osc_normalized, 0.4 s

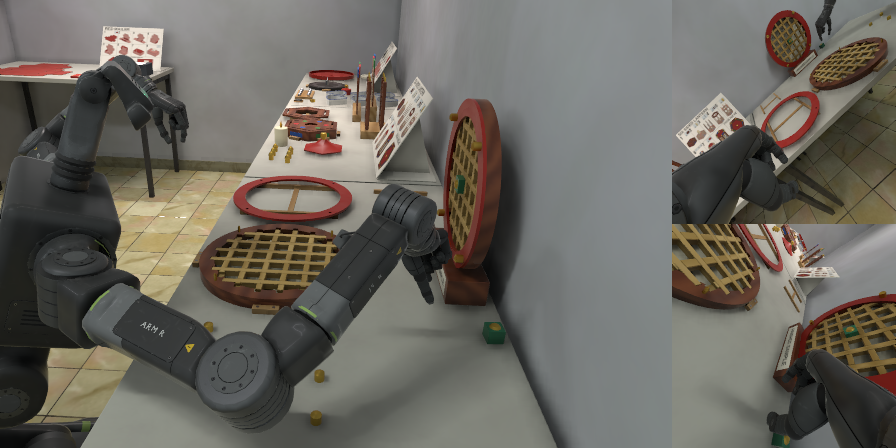R 653 -370 87, 34 -16 -93, 56 83 6, 30, tips 15 16 125, 15 78 126, 6 44 74, -10 40 66, -21 39 60. L 399 474 155, 13 -11 -99, -76 63 -17, 15, tips 15 -26 124, 15 -69 125, 6 -43 74, -10 -40 66, -22 -39 59. Base. Camera 152 -955 547, 43 80 -42, 89 -46 4

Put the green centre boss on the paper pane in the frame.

[0.428, -0.392, -0.053, -0.021, -0.035, -0.015, 0.37, 0.000, 0.000, 0.000, 0.000, 0.000, 0.000, 0.000, 0.000, 0.000, 0.000, 0.000, 0.000, 0.000, 0.000, 0.000, 0.000, 0.000, 0.000, 0.000, 0.000, 0.000, 0.68, 0.000, 0.000, 0.000, 0.000, 0.000, 0.000, 0.000, 0.000, 0.000, 0.000, 0.000, 0.000, 0.000, 0.000, 0.000, 0.000, 0.000, 0.000]
